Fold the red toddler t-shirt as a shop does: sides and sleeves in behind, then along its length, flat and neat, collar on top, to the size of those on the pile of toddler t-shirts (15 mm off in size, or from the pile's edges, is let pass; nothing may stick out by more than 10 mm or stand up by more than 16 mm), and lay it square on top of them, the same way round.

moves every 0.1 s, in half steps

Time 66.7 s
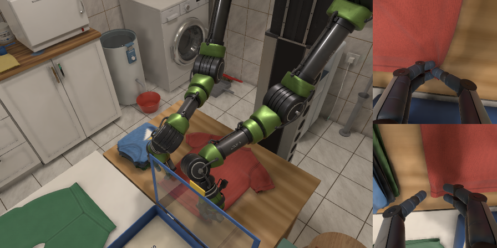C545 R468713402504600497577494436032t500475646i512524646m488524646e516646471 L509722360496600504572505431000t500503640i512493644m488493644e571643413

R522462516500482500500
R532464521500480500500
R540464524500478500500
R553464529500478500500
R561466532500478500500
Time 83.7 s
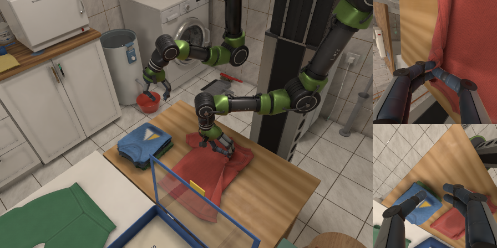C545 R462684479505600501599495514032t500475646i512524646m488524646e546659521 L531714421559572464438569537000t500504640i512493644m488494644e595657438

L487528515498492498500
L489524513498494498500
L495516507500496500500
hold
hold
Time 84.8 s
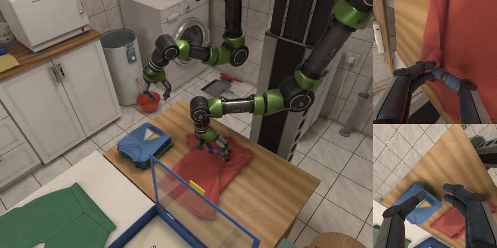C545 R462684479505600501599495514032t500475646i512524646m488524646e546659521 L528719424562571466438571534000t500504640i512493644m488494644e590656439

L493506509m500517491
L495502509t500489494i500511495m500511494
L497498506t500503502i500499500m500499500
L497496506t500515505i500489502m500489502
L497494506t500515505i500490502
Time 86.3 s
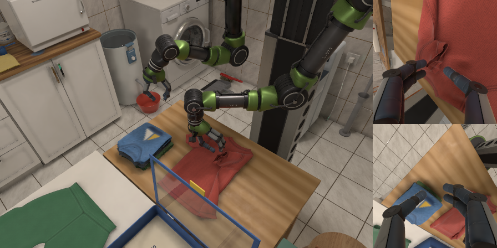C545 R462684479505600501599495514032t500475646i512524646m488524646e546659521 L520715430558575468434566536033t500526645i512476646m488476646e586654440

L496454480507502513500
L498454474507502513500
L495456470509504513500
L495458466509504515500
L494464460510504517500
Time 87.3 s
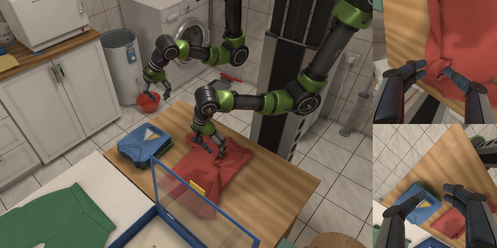C545 R462684479505600501599495514032t500475646i512524646m488524646e546659521 L518701413536590477424543548033t500526645i512476646m488476646e594657435

L505490449509506513500
L506492451507504513500
L508494453507504511500
L508496455507504509500
L508498457505504510500
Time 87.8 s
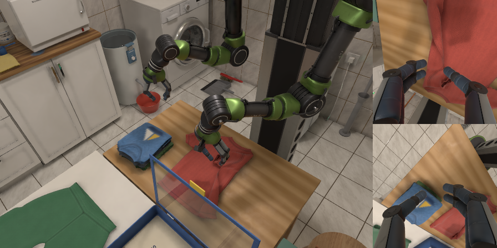C545 R462684479505600501599495514032t500475646i512524646m488524646e546659521 L518699403526595482422532554033t500526645i512476646m488476646e597657432

L506498461505504508500
L506498475
hold
hold
hold
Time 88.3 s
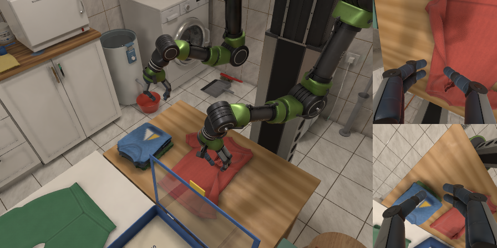C545 R462684479505600501599495514032t500475646i512524646m488524646e546659521 L519699397523596484422528556033t500526645i512476646m488476646e597657431

L507500505502500504500i500499500
L513500511505498508500t500501500i500498500m500498500
L518500516507498511500
L520500520509496515500t500502500i500498500m500498500
L520502524512496517500
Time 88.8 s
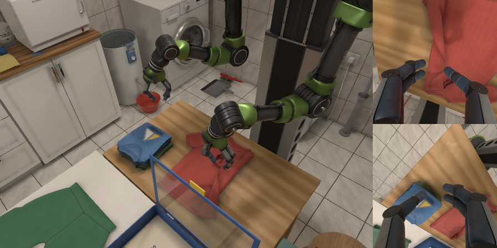C545 R462684479505600501599495514032t500475646i512524646m488524646e546659521 L521699400516598489419519556036t500527645i512474646m488474646e602658433

L523504526512496517500t500502500i500498500m500498500
L523508530512496519500t500502500
L523512532514494519500t500503500i500497500m500498500
L523514534514494521500t500502500m500498500
L521516534514492521500t500503500i500497500m500497500
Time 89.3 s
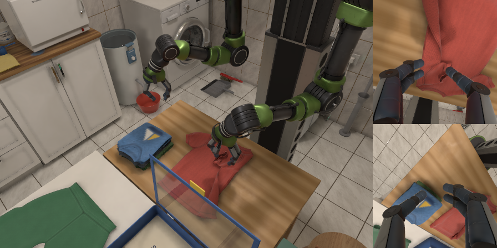C545 R462684479505600501599495514032t500475646i512524646m488524646e546659521 L526702407502600499415502553042t500530645i512471646m488471647e614660438

L521520536514492523500t500502500
L522522538512492523500t500503500i500497500m500497500
L520524538512492523500i500498500
L518526539512492523500t500503500i500497500m500497500
L515528537512492523500
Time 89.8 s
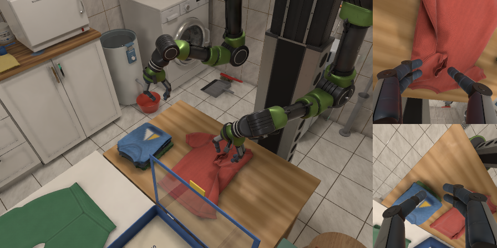C545 R462684479505600501599495514032t500475646i512524646m488524646e546659521 L529707416484598509414482547049t500534645i512467646m488467647e627659445

L513530537512490521500t500502500i500497500m500497500
L509532533510490519500i500498500m500498500
L507534531508492517500t500502500i500498500m500498500
L505534528507494513500
L502532524505494512500
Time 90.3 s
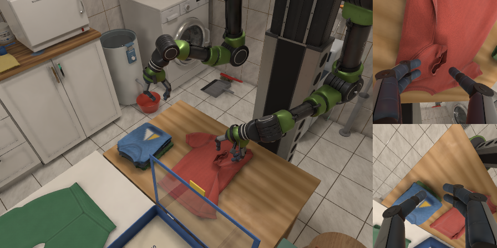C545 R462684479505600501599495514032t500475646i512524646m488524646e546659521 L530714423471595514414468540054t500536645i512465646m488465646e636657450

L500528520505494510500t500501500i500499500m500499500
L500524518503494510500
L495514514
L491506511
L487500509
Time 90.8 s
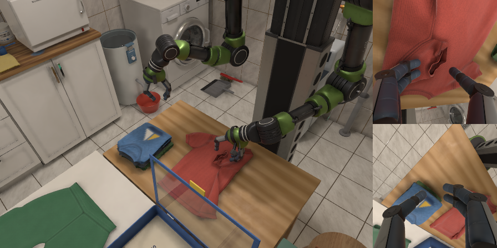C545 R462684479505600501599495514032t500475646i512524646m488524646e546659521 L529718426466593515415463537055t500537645i512464646m488464646e638657451

L485500507
L485500507
L485500507
L483500510
L483500510
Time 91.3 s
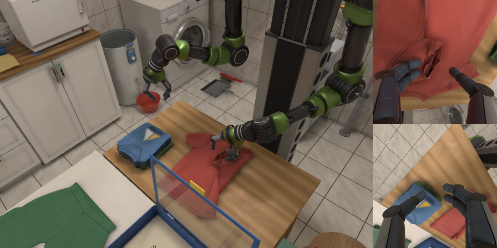C545 R462684479505600501599495514032t500475646i512524646m488524646e546659521 L525719428466593515415463537055t500537645i512464646m488464646e636657448

L483500510
L485500509
L485500509
L487500507
hold
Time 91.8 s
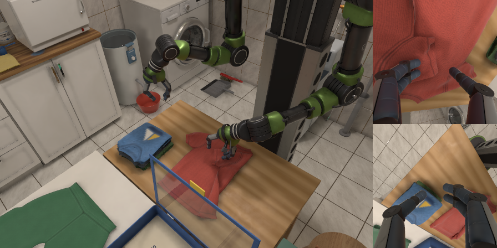C545 R462684479505600501599495514032t500475646i512524646m488524646e546659521 L521719430466593515415463537055t500537645i512464646m488464646e634658446

hold
hold
hold
L500486498
L500476496
L499466492
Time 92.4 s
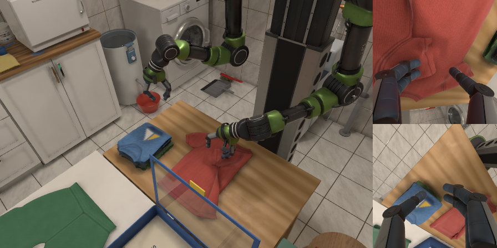C545 R462684479505600501599495514032t500475646i512524646m488524646e546659521 L521716429466593515415463537055t500537645i512464646m488464646e634658446

L501462488
L498458482
L500458476
L500466462
L506478451
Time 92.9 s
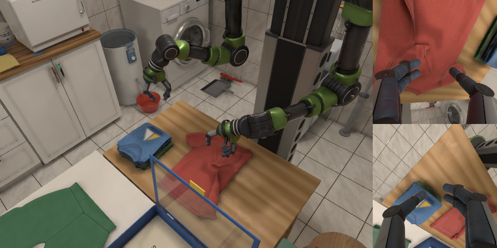C545 R462684479505600501599495514032t500475646i512524646m488524646e546659521 L521708423466593515415463537055t500537645i512464646m488464646e632658447

L509486441
L512492439
L512492435
L514494434
L514494432
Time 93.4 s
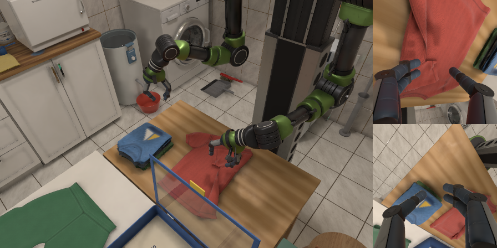C545 R462684479505600501599495514032t500475646i512524646m488524646e546659521 L523706409466593515415462537055t500537645i512464646m488464646e627659446

L514496430
L512496431
L508498431
L504502433
L498508436
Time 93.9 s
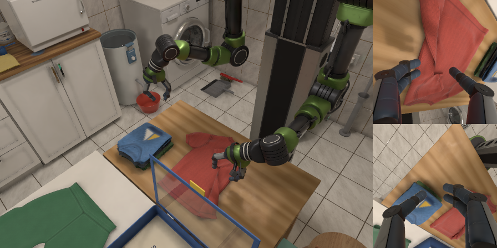C545 R462684479505600501599495514032t500475646i512524646m488524646e546659521 L524706393466593515415462537055t500537645i512464646m488464646e619660442

L493516442
L491526451
L490534459
L491536465
L488538479
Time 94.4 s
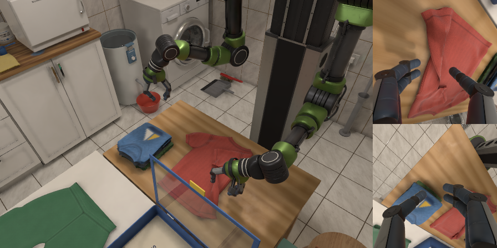C545 R462684479505600501599495514032t500475646i512524646m488524646e546659521 L522713383466593515415463537055t500537645i512464646m488464646e612659434

L487536491500500500500
L484532503
L485526509
L485516513
L485506513
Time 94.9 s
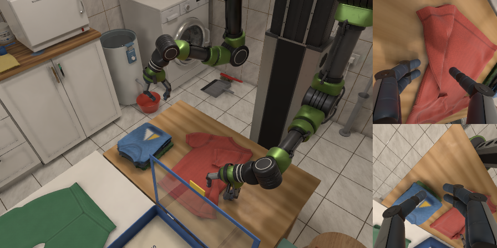C545 R462684479505600501599495514032t500475646i512524646m488524646e546659521 L518719384466593515415463537055t500537645i512464646m488464646e610659432

L485498513
L483496514
L483494514
L481496512
L479496512
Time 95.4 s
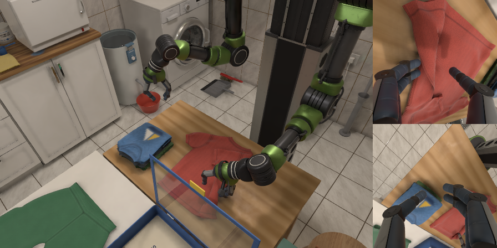C545 R462684479505600501599495514032t500475646i512524646m488524646e546659521 L514719387466593515415463537055t500537645i512464646m488464646e609659432

L479494510
L478494506
L478494504
L478496502
L480496500
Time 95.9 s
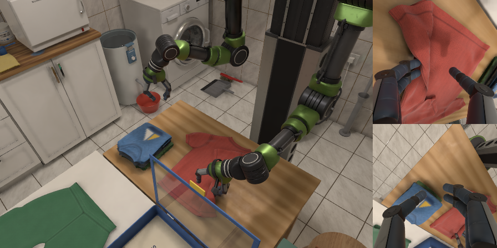C545 R462684479505600501599495514032t500475646i512524646m488524646e546659521 L509718388466593515415463537055t500537645i512464646m488464646e607659430

L482496498
L484494496
L490496497
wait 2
L500498502
hold
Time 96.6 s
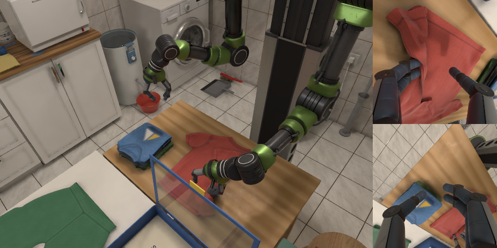C545 R462684479505600501599495514032t500475646i512524646m488524646e546659521 L506717387466593515415463537055t500537645i512464646m488464646e604658428

hold
L500494498
L498490496
L495486492
L493486491
L491488489
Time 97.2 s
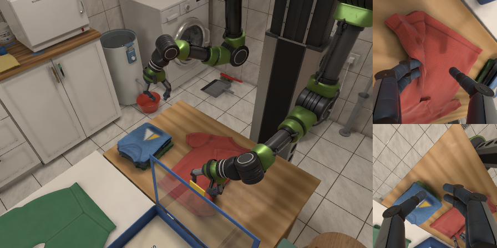C545 R462684479505600501599495514032t500475646i512524646m488524646e546659521 L505716386466593515415463537055t500537645i512464646m488464646e603658427

L489490489
L487492487500502500500
L485494487
L485494487500504500500
L485496487500504500500
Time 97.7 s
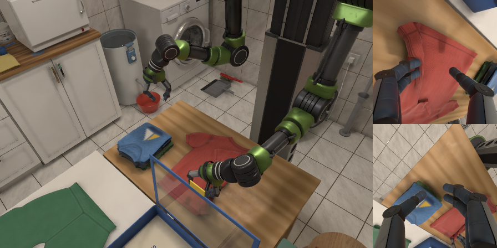C545 R462684479505600501599495514032t500475646i512524646m488524646e546659521 L502714383466593516415463538055t500537645i512464646m488464646e600657424

L485496487500504500500
L485498487500504500500
L483500490500506500500
L483500492
L484502496500506500500
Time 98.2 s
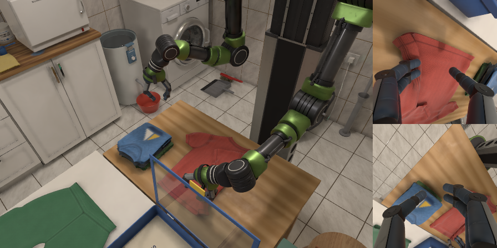C545 R462684479505600501599495514032t500475646i512524646m488524646e546659521 L498714380467593517417463541055t500537645i512464646m488464646e595655420

L484502499
L484504499498506500500
L484504499
hold
hold
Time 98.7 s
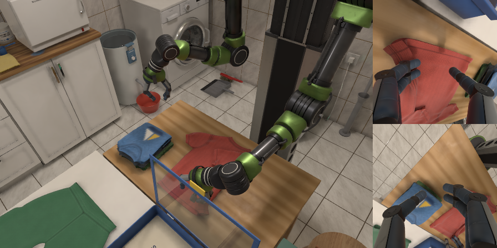C545 R462684479505600501599495514032t500475646i512524646m488524646e546659521 L494715380468593518418463544055t500537645i512464646m488464646e591653417

hold
hold
L504490498500502500500
L507484493
L511476489500504500500
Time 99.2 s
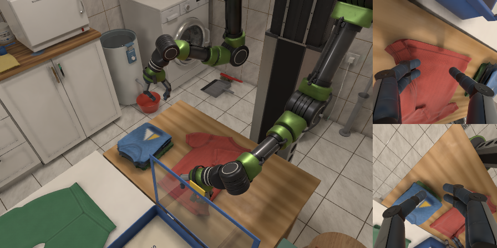C545 R462684479505600501599495514032t500475646i512524646m488524646e546659521 L495714379468593518419463545055t500537645i512464646m488464646e591653417

L515476487500504500500
L520480482500506500500
L524486478500506500500
L528492473500506500500
L530498473
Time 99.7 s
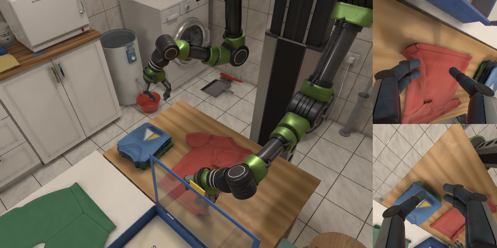C545 R462684479505600501599495514032t500475646i512524646m488524646e546659521 L499710374468593519421463548055t500537645i512464646m488464646e592653415

L531502471500504500500
L531502471502504500500
L531504469500506500500
L531506471
L528512473500504500500
